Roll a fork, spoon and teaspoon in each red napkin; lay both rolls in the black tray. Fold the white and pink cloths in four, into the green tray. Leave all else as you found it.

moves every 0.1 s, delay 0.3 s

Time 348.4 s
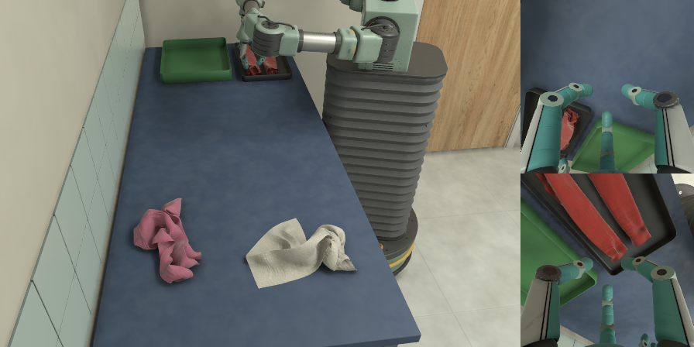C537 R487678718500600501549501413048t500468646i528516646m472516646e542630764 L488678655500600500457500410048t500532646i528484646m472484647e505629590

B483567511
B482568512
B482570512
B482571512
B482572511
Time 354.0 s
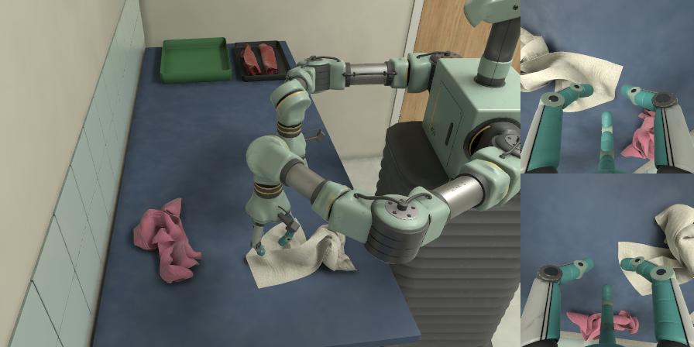C537 R516688490500600500485500401047t500468647i527515646m472516647e537643556 L502689435500600500454501411047t500532647i527484647m473484646e555633389

R504522489500506500500 L500516495
R504520491500505501500 L500514497500501501500
R504518492500504500500 L500513497
R504516492499504501500 L500512497
R504514493499504500500 L500510498499501500500
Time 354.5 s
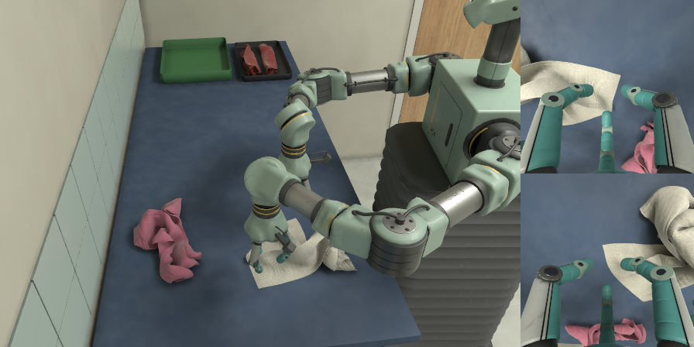C537 R518697482500600500471500404047t500468647i527515646m472516647e537649548 L501699432501600500453501412047t500532647i527484647m473484646e556639387

R503509496 L501506499
hold
hold
hold
hold
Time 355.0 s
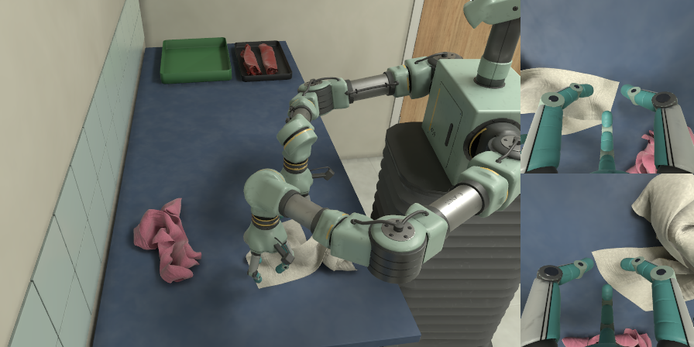C537 R519705478500600500465500406047t500468647i527515646m472516647e538655545 L500705430500600500451500413047t500532647i527484647m473484646e556642387

hold
R500499502
hold
L501498502
R501498502
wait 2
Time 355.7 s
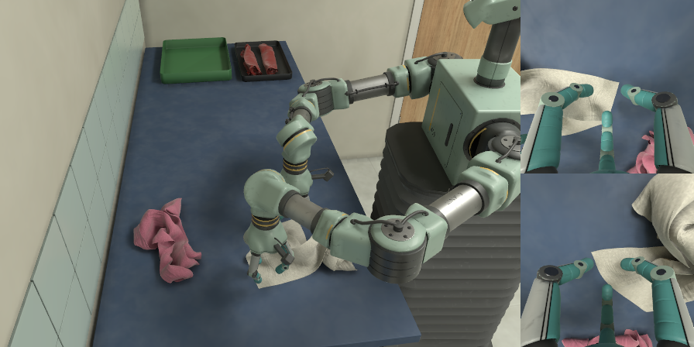C537 R519705478500600500465500406047t500468647i527515646m472516647e538656545 L500705430500600500451500413047t500532647i527484647m473484646e556642387

hold
R501504502 L501503501
R501509503 L500509501
R501515503 L500515501
R501518503 L499517501
R501518503 L500517501
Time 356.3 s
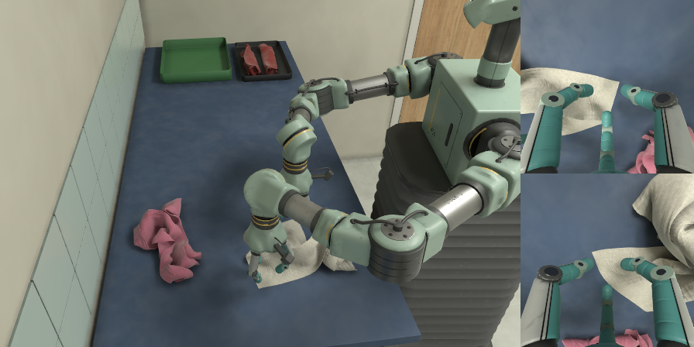C537 R519706478500600500465500406047t500468647i527515646m472516647e538656546 L500706430500600500451500413047t500532647i527484647m473484646e556642387

R501514502 L501514501
R501508501 L502508501
hold
hold
hold
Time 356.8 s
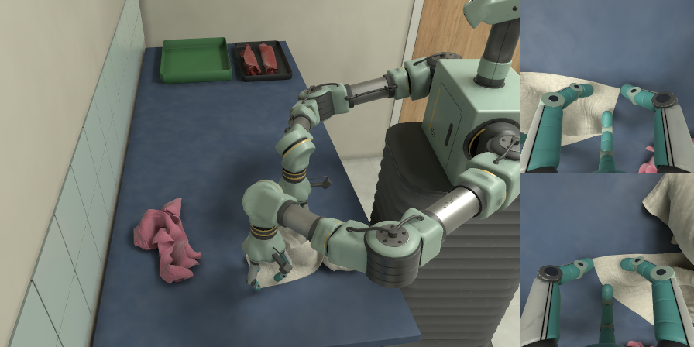C537 R519713479500600500465500406047t500468647i527515646m472516647e539661546 L500714430500600500451500413047t500532647i527484647m473484646e555647388

R502501501t500505500i497499501m503498501 Lt500495499i497502500m503502500
Ri497498501m504498501 Lt500494500i496502500
Rt500506500i496498500m504498500 Li496502500m503502500
Rt500506500i496497500m505498500 Lt500495500i496502500m503502500
Rt500506500i496497500m505498500 Lt500495500i496502501m503502501
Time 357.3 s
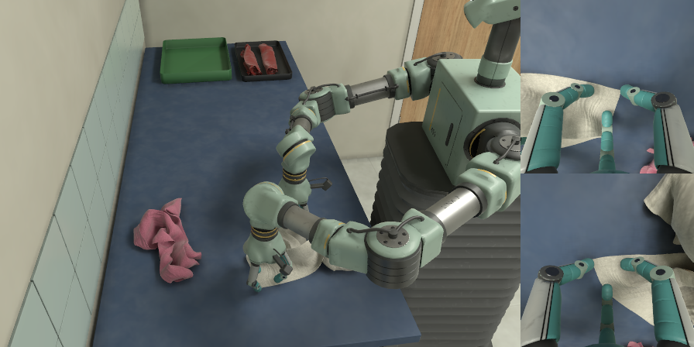C537 R518714479499600500465499406043t500471647i526515646m474515647e539661546 L500714430500600500451500413043t500529646i526485646m474485646e555647388

Rt500506500i496498500m504498500 Lt500495500m503502501
Rt500506500i496498500m504498500 Lt500495500i496502500m504502500
Rt500505500i496498500m504498500 L501500501500500500500t500495500i495503500m505503500
R501501500t500505500i496498500m504498500 Lt500495500i495503500
Rt500505500i496498501m503498501 Lt500495500i496502500m504502500
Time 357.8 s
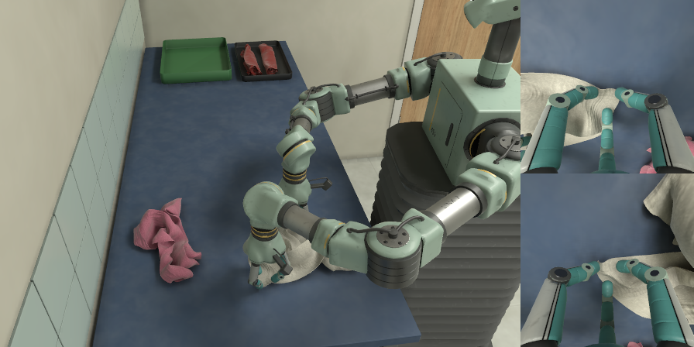C537 R519714479500600500465499406028t500480647i520512646m480512646e539661546 L500714430500600500451500413030t500521647i520488647m478487647e555647388

Rt500505500i496498501m503498501 Lt500495500i495502500m505503500
Rt500506500i496497500m504497500 Lt500495500i495502500
Rt500506500i495497500m505497500 L501500500t500495500i496502500m504503500
Rt500507499i495497500m505497500 Lt500495500i496503500m505503500
Rt500507499i495497500m505496500 Lt500494500i495503500
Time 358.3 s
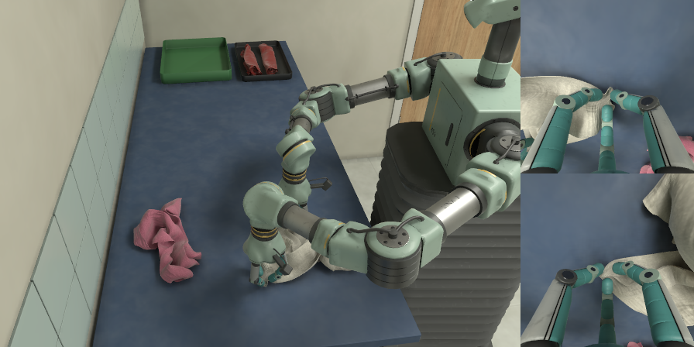C537 R519714479500600500465500406016t500487647i514509647m484509647e539661546 L500714430500600500451500413015t500513647i514492647m484491647e555647388

Rt500508499i494496499m505496499 Lt500498499i495504499m505503499
Rt500502499i494496499m506496499 Li494505499m506504499
R501503502t500510495i489493494m511493494 Li495505499m506504499
Rt500524485i473483479m527483480 Li494505499m506504499
Rt500535474i462477462m538477463 Li499502499m506504499
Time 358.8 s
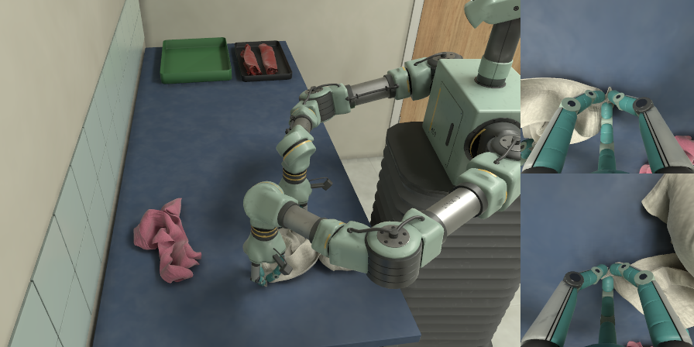C537 R519713479500600500465499406007t500492649i510507648m489508648e539661546 L500714430500600500451500413008t500510648i509493647m488493647e555647388

Rt500536471i460476457m540475458 Lt500497499i496503498m504503498
Ri461476459 Lt500484491i480512486m519512486
Lt500472482i466520470m532519471
Ri462476459 Lt500465473i459524455m538522458
Lt500466474i460523456m538522460
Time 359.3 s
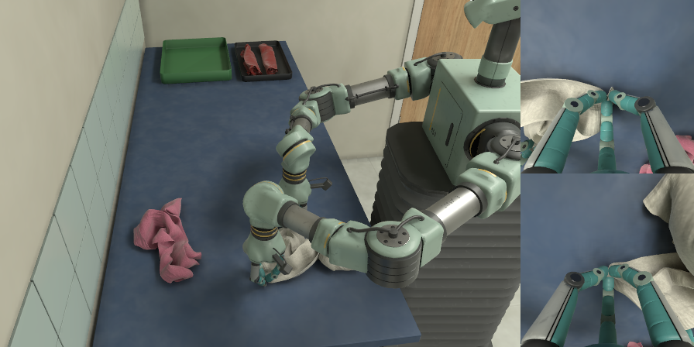C537 R519714479500600499465499406001t500495647i508506646m492507647e539661546 L500714431500600500451500413003t500511647i508495648m492495648e555647388

hold
L502502501
R501501500 L503502501
hold
L503502502
R501502500
hold
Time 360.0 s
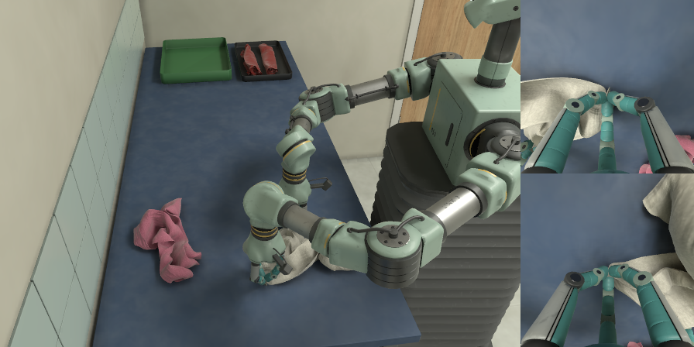C537 R518714479500600500465500406001t500495647i508506646m492507647e539661546 L500714430500600500451500413000t500509646i506496647m494496646e555647388

Rt500534473
R501501500 L502502502
hold
R501502499
hold
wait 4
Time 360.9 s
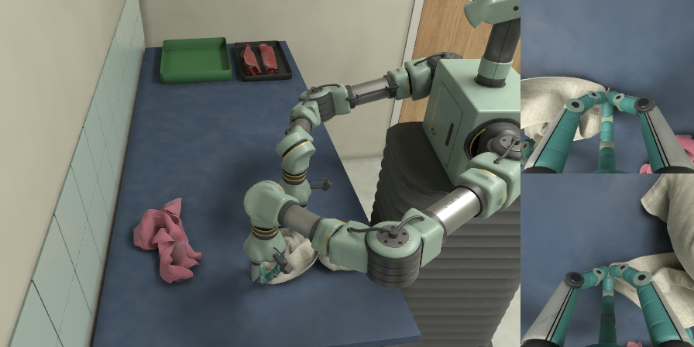C537 R518714478500600500465500406001t500495647i508506646m492507647e540661545 L500714431500600500451500413000t500509646i506496647m494496646e555647388

hold
R501497501500499500500 L502498501500501500500
R501493501500498500500 L502493502
R501487501500498500500 L502488501500502500500m537521461
R501482501500497500500 L502482501500503500500i469525461
R502478502500497500500 L502478501500504500500t500481484i484521475m536504469
R502476502500496500500 L502476502500504500500t500488491i493522484m527499479
R502477502500496500500 L501477502500503500500t500489491i492524483m529500477
R501479502 L501479502500503500500t500517512i527505516m498481509
